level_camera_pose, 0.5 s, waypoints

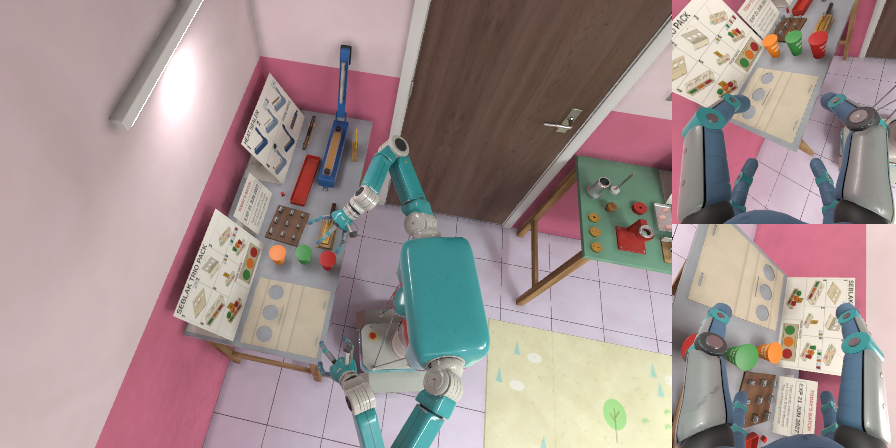R -34 1352 644, -70 57 -44, -69 -35 64, 126, tips 0 -73 123, 72 0 123, 0 72 123, -72 0 123. L -2 1356 235, -36 63 68, 71 -29 64, 95, tips 0 56 124, 53 0 123, 0 -53 123, -53 0 124. Base. Camera 1625, 1 89 46, 100 -1 0
R491838411430557456431465564126t500500500i500500500m500500500r500500500 L500839309464563568571471564095t500500500i500500500m500500500r500500500 B500500500

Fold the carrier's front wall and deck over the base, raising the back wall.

R473851391439562450425476562126 L490842307451566556543462582085t500494500i494500500m500506500r506500500
